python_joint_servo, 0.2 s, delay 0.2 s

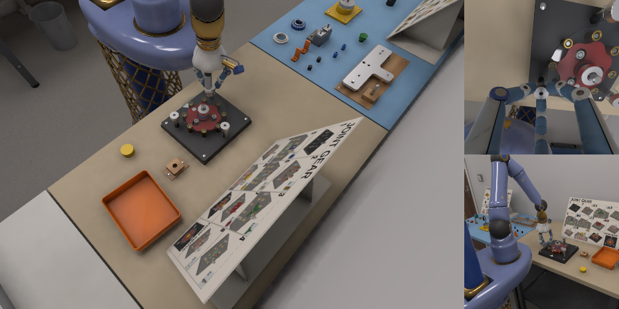R joints -36 21 -50 143 36 28 67, 335 -50 926, 0 -1 -100, -37 -93 1, 20, tips 0 -18 146, 15 8 145, -16 8 146. Torso joints 583. Base. Camera 736 -418 1517, -30 36 -88, 73 68 3
arm.servo_j([-0.629, 0.372, -0.874, 2.491, 0.625, 0.482, 1.174])
arm.gripper.move(0.020)
arm.move_thumb(0.000, -0.018, 0.146)
arm.move_index(0.015, 0.008, 0.145)
arm.move_middle(-0.016, 0.008, 0.146)
torso.move(0.583)
base.move(0.000, 0.000, 0.000)

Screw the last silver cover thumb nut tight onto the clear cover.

arm.servo_j([-0.815, 0.489, -1.099, 2.490, 0.839, 0.581, 1.842])
arm.gripper.move(0.005)
arm.move_thumb(0.000, -0.007, 0.141)
arm.move_index(0.001, 0.004, 0.138)
arm.move_middle(-0.004, 0.000, 0.139)
